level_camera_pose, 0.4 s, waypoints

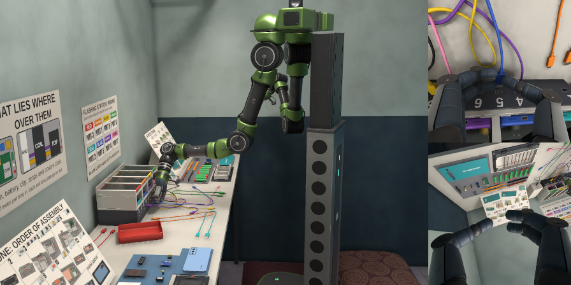R 213 389 2542, -72 68 -16, -4 -26 -96, 19, tips 0 -19 130, 12 17 131, -12 18 130. L -272 699 1840, -21 97 -8, -11 -10 -99, 6, tips 0 12 129, 12 -12 131, -12 -12 131. Base. Camera 735, -1 23 97, 100 3 0
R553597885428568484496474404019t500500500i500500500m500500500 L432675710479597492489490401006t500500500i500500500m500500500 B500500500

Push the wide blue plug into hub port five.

Rm500500499 L429674710479597492489490401000t500488492i500510494m500510494
